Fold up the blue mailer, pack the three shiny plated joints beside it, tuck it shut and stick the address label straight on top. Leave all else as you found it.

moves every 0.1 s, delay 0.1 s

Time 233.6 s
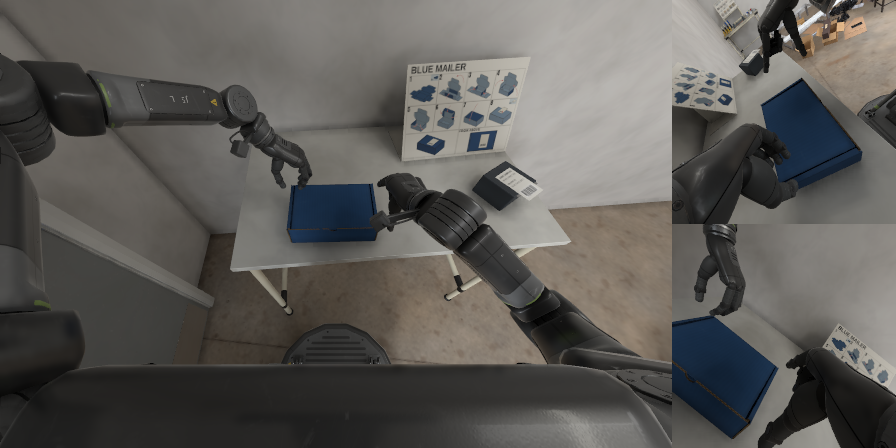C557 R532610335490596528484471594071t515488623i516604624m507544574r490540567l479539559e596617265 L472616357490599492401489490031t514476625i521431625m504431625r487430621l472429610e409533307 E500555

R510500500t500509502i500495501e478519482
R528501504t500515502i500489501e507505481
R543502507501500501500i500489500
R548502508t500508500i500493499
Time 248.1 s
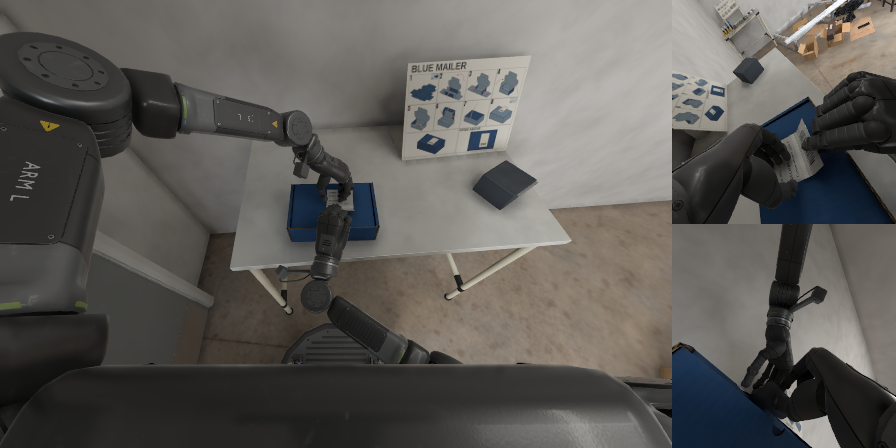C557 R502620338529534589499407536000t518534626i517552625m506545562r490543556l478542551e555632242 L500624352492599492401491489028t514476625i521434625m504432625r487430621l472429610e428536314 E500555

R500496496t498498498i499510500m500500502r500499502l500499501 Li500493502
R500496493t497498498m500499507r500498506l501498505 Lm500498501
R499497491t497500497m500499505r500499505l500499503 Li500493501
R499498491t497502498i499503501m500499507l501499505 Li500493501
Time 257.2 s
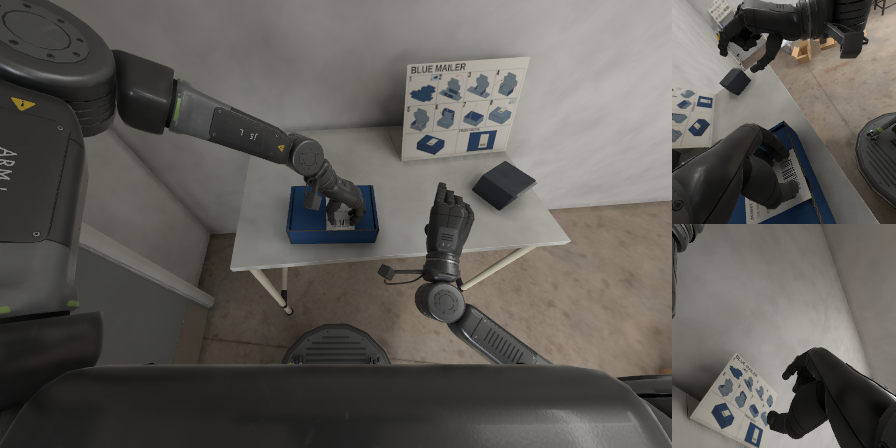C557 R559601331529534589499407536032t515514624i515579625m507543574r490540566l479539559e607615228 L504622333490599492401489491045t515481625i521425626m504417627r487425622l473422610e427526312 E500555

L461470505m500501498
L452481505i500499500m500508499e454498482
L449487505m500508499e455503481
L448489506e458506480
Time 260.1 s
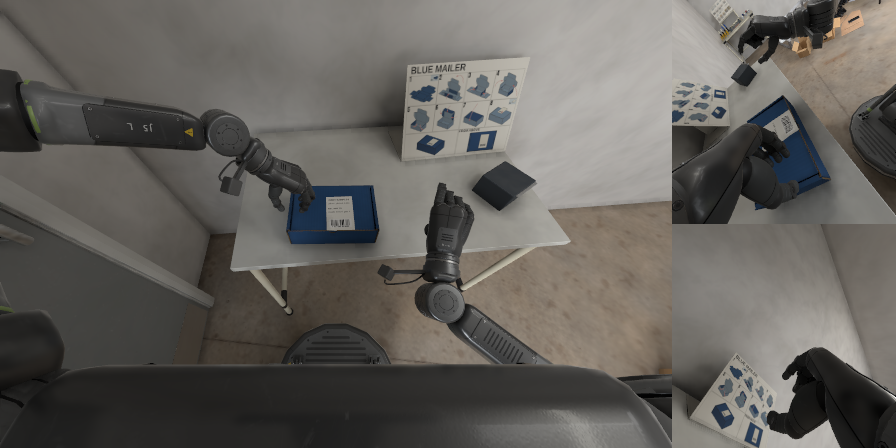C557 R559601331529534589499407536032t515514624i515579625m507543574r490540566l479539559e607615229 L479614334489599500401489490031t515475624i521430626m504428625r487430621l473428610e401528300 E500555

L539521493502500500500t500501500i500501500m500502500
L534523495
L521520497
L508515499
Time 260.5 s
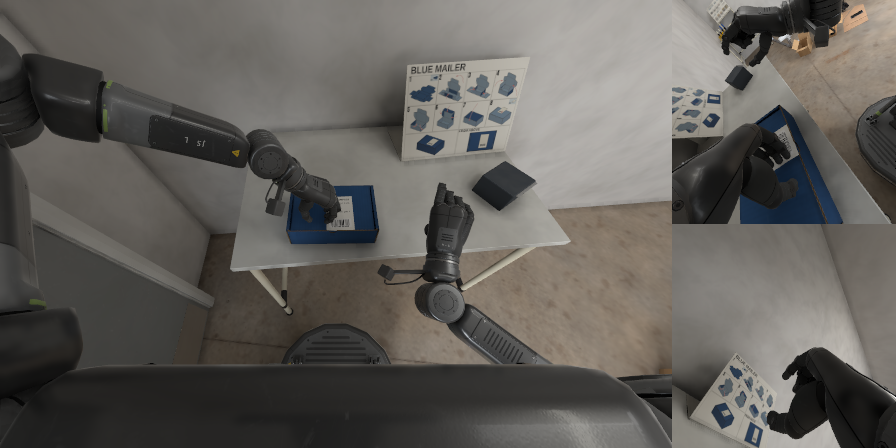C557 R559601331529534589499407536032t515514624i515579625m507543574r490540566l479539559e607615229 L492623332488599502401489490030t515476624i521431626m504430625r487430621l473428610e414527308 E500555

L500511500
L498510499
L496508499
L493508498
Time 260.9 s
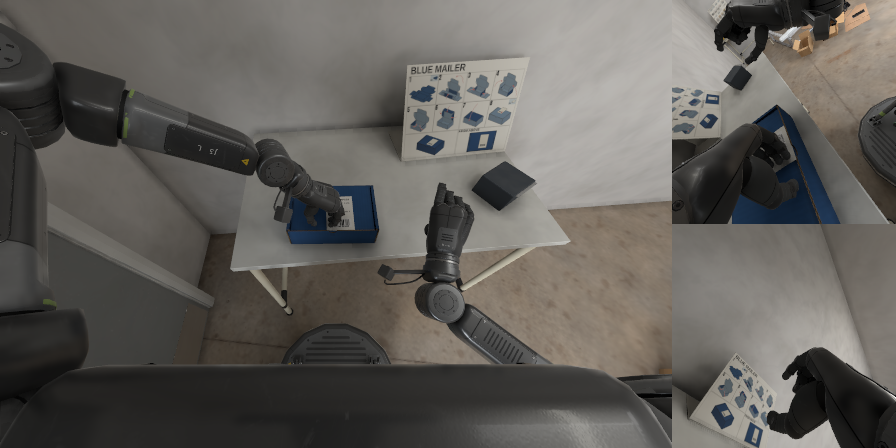C557 R559601331529534590499407536032t515514624i515579625m507543574r490540566l479539559e607615229 L493625332490599503401491490029t515476624i521432625m504432625r487430621l473428610e415529309 E500555

L491508497
L490508496
L490508495i500499501
L490508495
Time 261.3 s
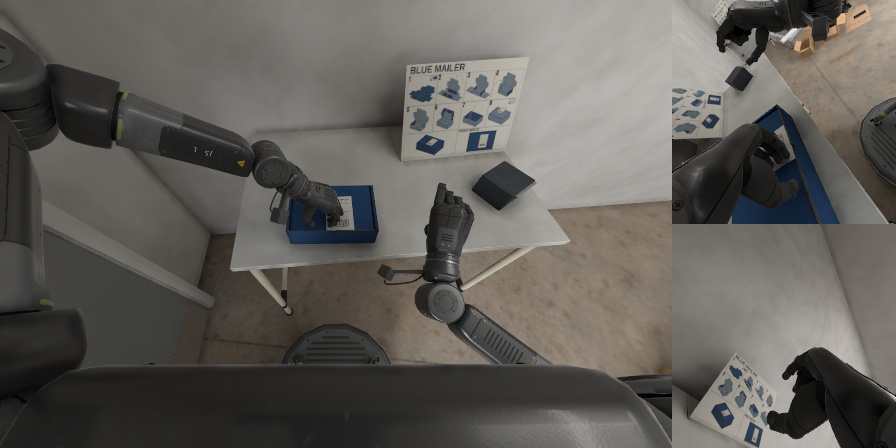C557 R559601331529534589499407536032t515514624i515579625m507543574r490540566l479539559e607615229 L492625332491600503401492489032t515476624i520428625m504430625r487430621l473428610e413529308 E500555

L494509496i501502500
L499509497i501504500
L502509498i502505500
L502508499i502504500
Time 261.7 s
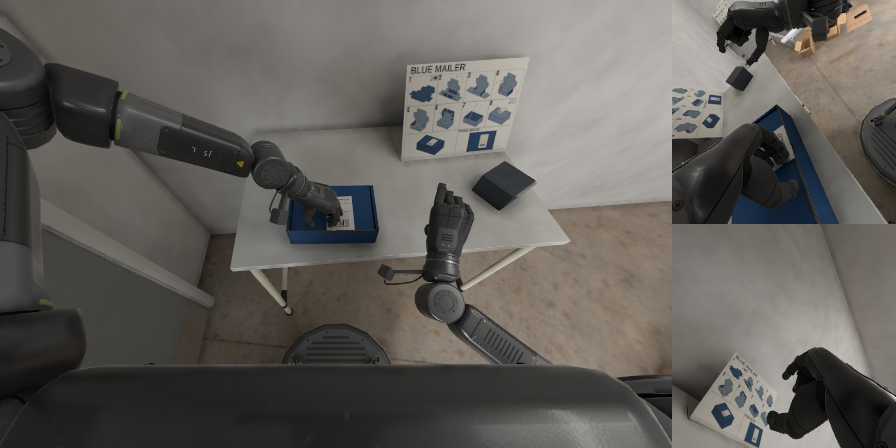C557 R559601331529534589499407536032t515514624i515579625m507543574r490540566l479539559e607615229 L493625332491600503401492489030t515476624i520431625m504431625r487430621l473428610e415528309 E500555

L499504500m499499501
L495499501
L493494503i501499501
L492490508i500499500
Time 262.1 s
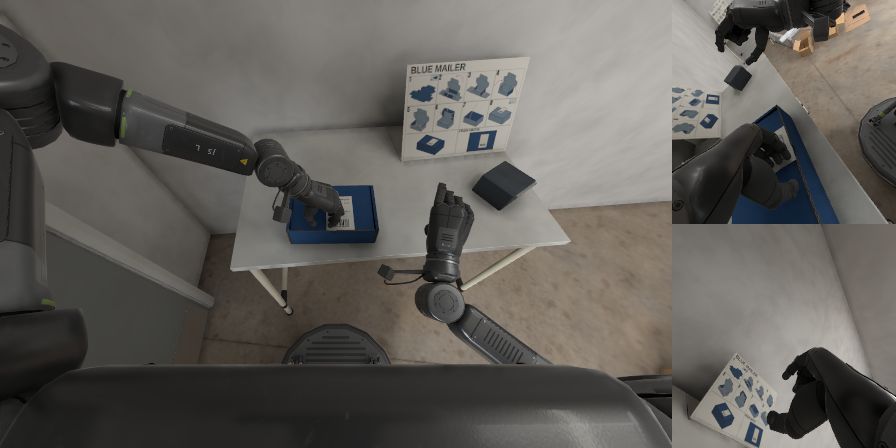C557 R559601331529534589499407536032t515514624i515579625m507543574r490540566l479539559e607615229 L492624333489599502401489490030t515476624i522432626m503430626r487430621l473428610e415529308 E500555

L486484519i499499500
L480483528i499499500m501500499
L483488522
Li500499500
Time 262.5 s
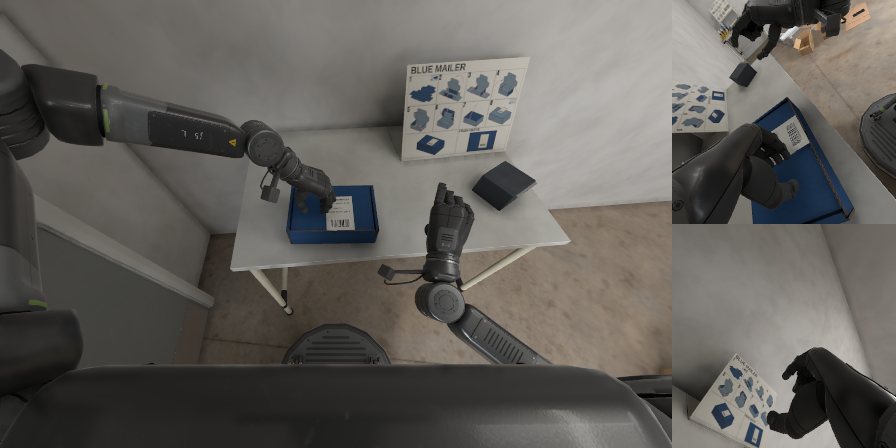C557 R559601331529534589499407536032t515514624i515579625m507543574r490540566l479539559e607615229 L486619341489599502401489490030t515476624i521431626m504430625r487430621l473428610e408531306 E500555

hold
hold
L504501491
L507504482
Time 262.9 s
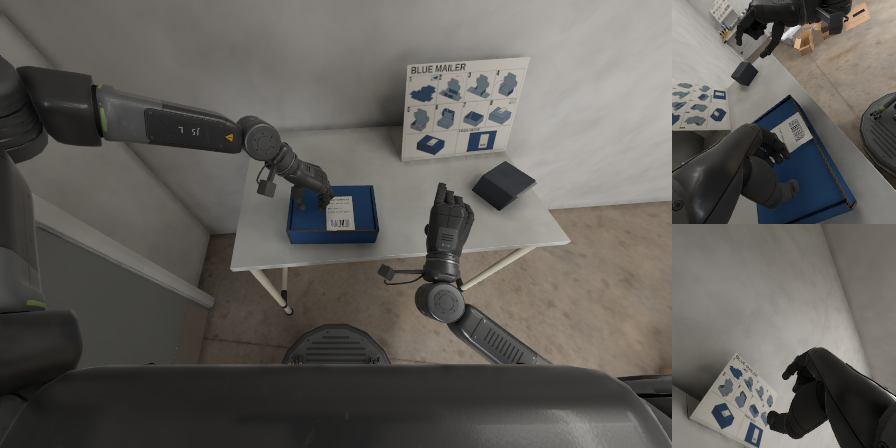C557 R559601331529534589499407536032t515514624i515579625m507543574r490540566l479539559e607615229 L486619340489599502401489490031t515476624i521431626m504430625r487430621l473428610e408531306 E500555

L509505477
L509506478
L508509479
L507511482
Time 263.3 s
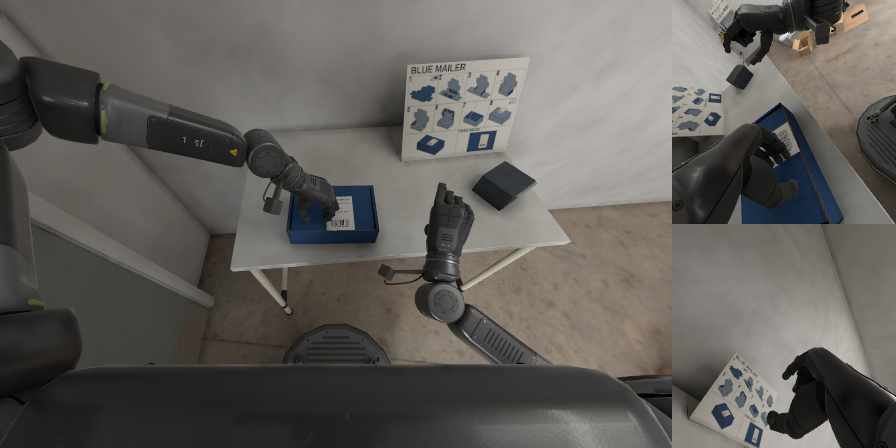C557 R559601331529534589499407536032t515514624i515579625m507543574r490540566l479539559e607615229 L490623330489599502401489490031t515476624i521431626m504430625r487430621l473428610e412527307 E500555

L505510488
L502509495
L499508499
L498508500
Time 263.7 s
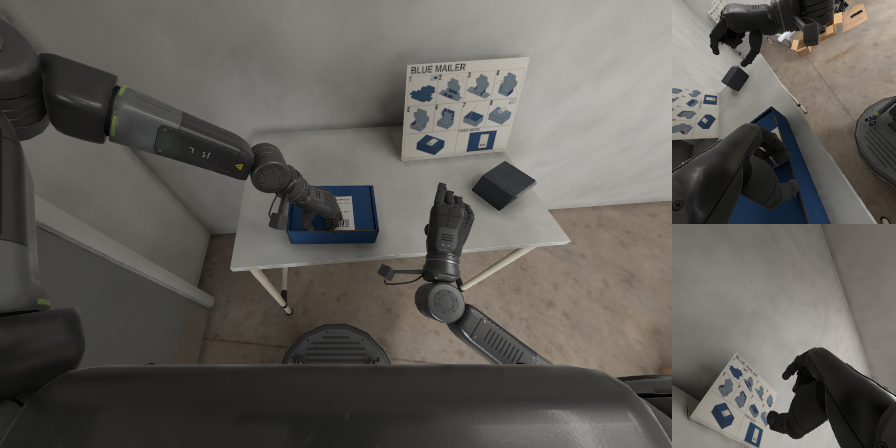C557 R559601331529534589499407536032t515514624i515579625m507543574r490540566l479539559e607615229 L492625328489599502401490490030t515476624i521432625m504431625r487430621l473428610e416526308 E500555

L498508502m500500501
L497508503
L496508505i500497501
L496508506i500496501m499497502
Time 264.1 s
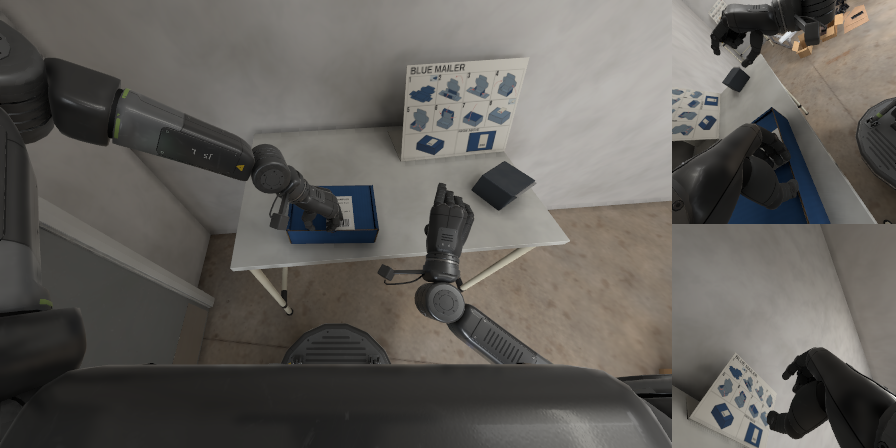C557 R559601331529534590499407536032t515514624i515579625m507543574r490540566l479539559e607615229 L492626329490599503401491490028t515476624i521434624m504433624r487430621l473428610e415527309 E500555

L496509507i500495502
L495509507i500494502m499496502
L495509508i499493502m500495502
L495510508i499492502
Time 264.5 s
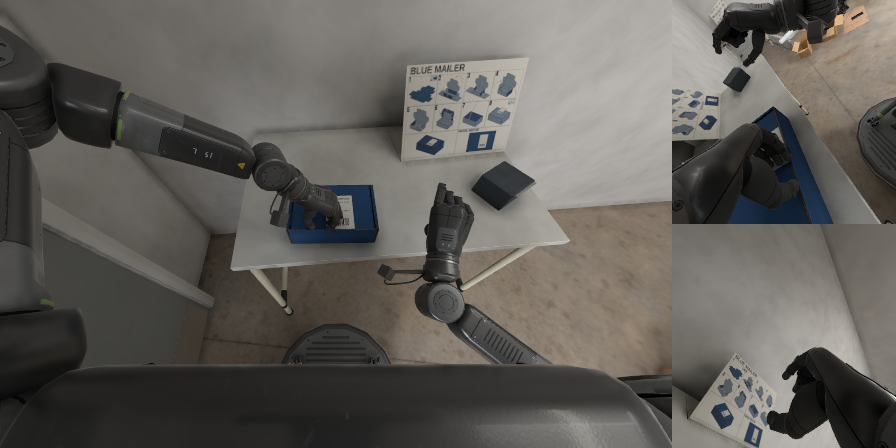C557 R559601331529534590499407536032t515514624i515579625m507543574r490540566l479539559e607615230 L492626331491600502401491490028t515476624i521434624m504433625r487430621l473428610e414529309 E500555

L495509511i499491502m500495502
L495509513i499490502m499495502
L496509515i499490502m499495502
L496509515i499490502
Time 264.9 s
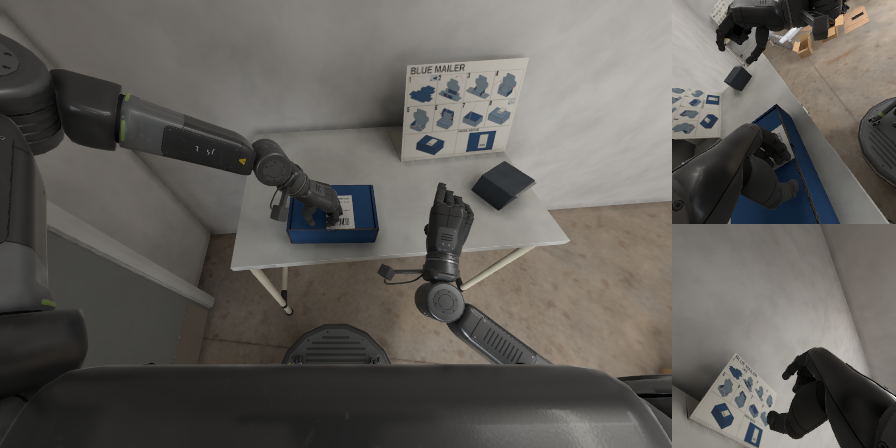C557 R559601331529534590499407536032t515514624i515579625m507543574r490540566l479539559e607616230 L492625334491600502401491490029t515476624i521434625m504432625r487430621l473428610e413531310 E500555

L496509515i499489502m499495502
L496509515i499489502
L496509514i499489502
L494505513
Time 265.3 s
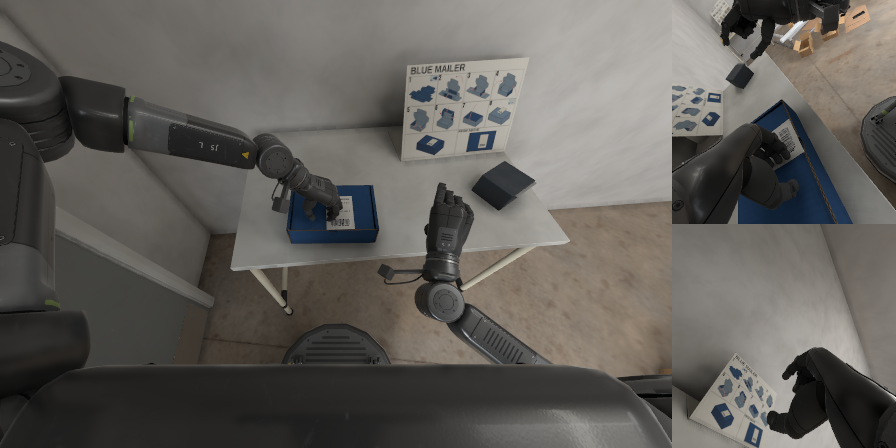C557 R559601331529534590499407536032t515514624i515579625m507543574r490540566l479539559e607615230 L492626339491600502401491490031t515476624i521431625m504430626r487430621l473428610e413534310 E500555

L486491511i499490502
L479477509m500498500
L485477504i500502500m501501499
L493488500i501508499m501503499
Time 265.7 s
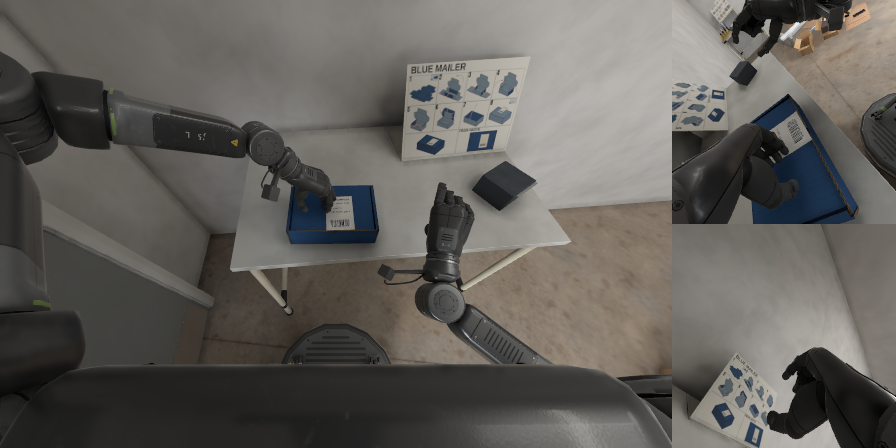C557 R559601331529534589499407536032t515514624i515579625m507543574r490540566l479539559e607615228 L486619341489599502401490490036t515476624i520422627m504427626r487430621l473428610e408532306 E500555

Li501508498
Lm500502499
L498498501t500503500i500499499m500498499r500496500l500497500
L484490500t500508500i500492500m500492500r500491500l500491500
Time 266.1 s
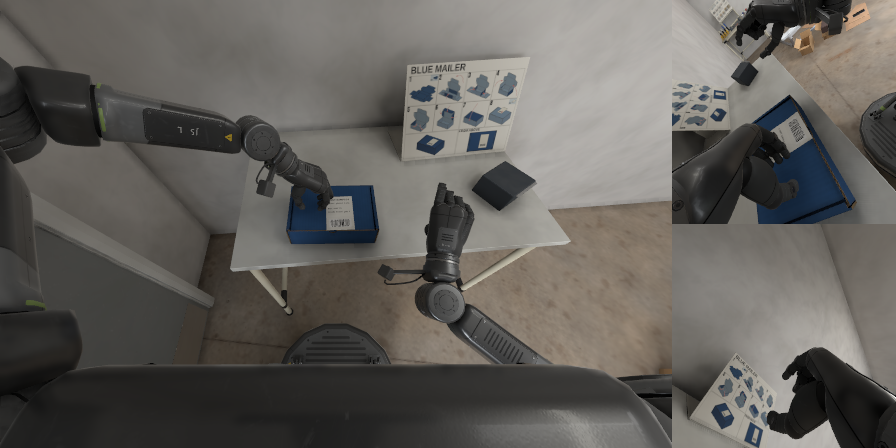C557 R559601331529534589499407536032t515514624i515579625m507543574r490540566l479539559e607615229 L485619341489599502401489490032t515477624i521430625m504430625r487429621l473427610e408531306 E500555

L469481499t500509500i500491500m500491500r500491500l500491500
L458478498
L456481498
L456485498
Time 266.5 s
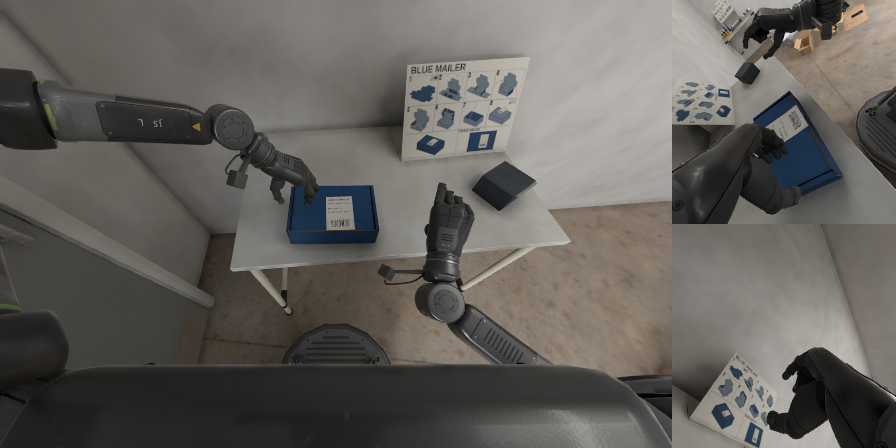C557 R559601331529534589499407536032t515514624i515579625m507543574r490540566l479539559e607615229 L471611341489599502401489490050t515485624i521421625m504421625r487421621l473419610e395530297 E500555

L456487498
L455488498
L457488498
L472492499
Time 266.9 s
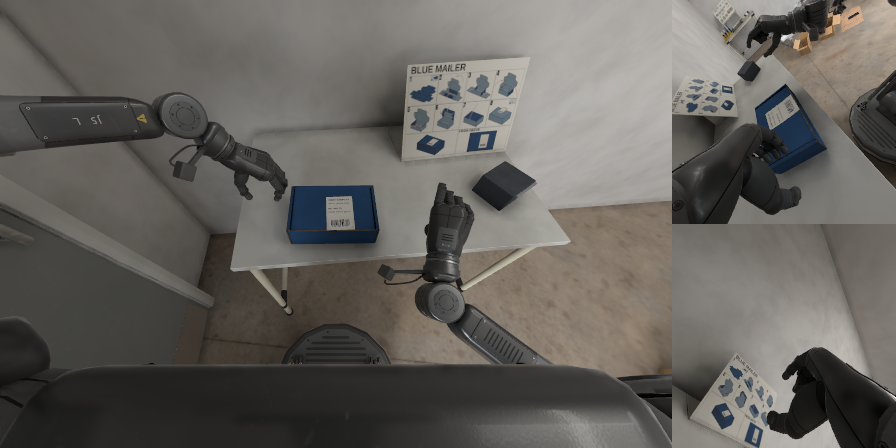C557 R559601331529534589499407536032t515514624i515579625m507543574r490540566l479539559e607615229 L453606340489599502401490490050t515486624i521421625m504421625r487421621l473419610e384532286 E500555

hold
hold
hold
hold
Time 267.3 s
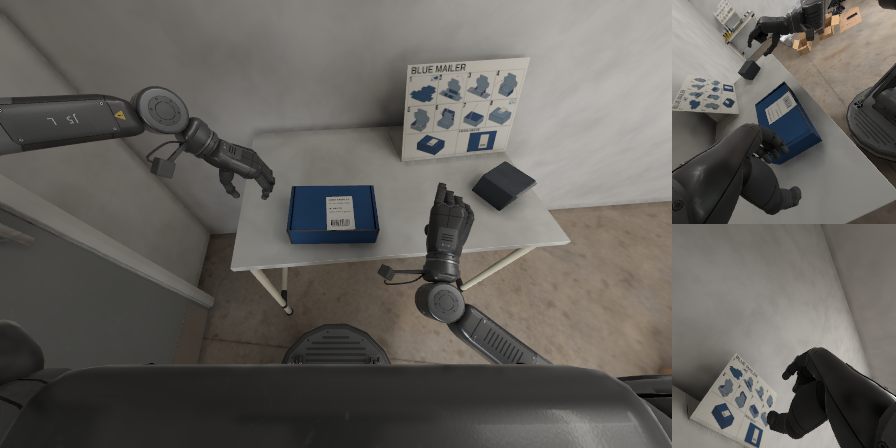C557 R559601331529534589499407536032t515514624i515579625m507543574r490540566l479539559e607615229 L450605340489599502401489490050t515486624i521421625m504421625r487421621l473419610e382532284 E500555

hold
hold
hold
hold
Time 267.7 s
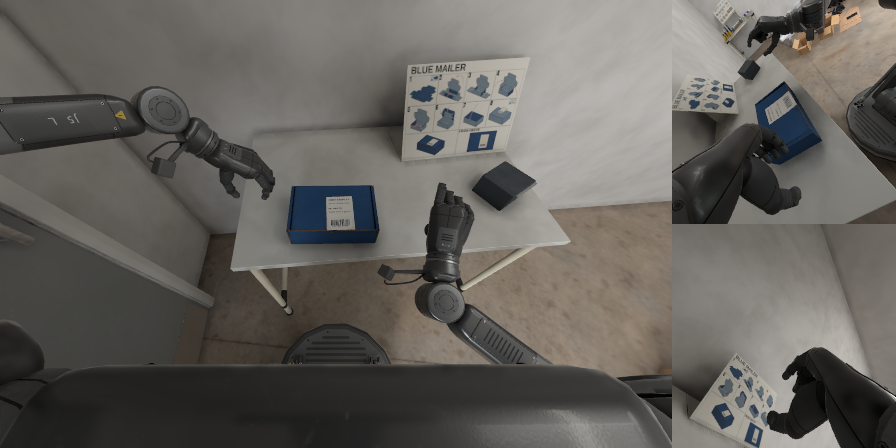C557 R560601331529534589499407536032t515514624i515579625m507543574r490540566l479539559e607615229 L450605340489599502401489490050t515486624i521421625m504421625r487421621l473419610e382532284 E500555

hold
hold
hold
hold
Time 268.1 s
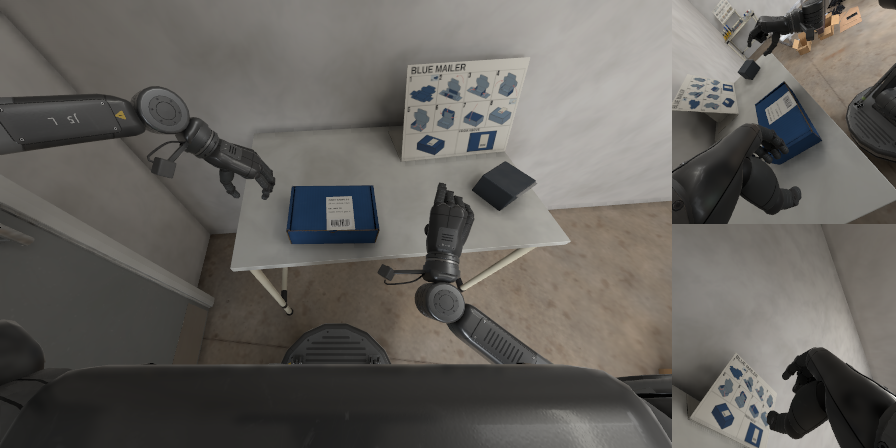C557 R559601331529534589499407536032t515514624i515579625m507543574r490540566l479539559e607615229 L450605340489599502401489490050t515486624i521421625m504421625r487421621l473419610e382532284 E500555

done
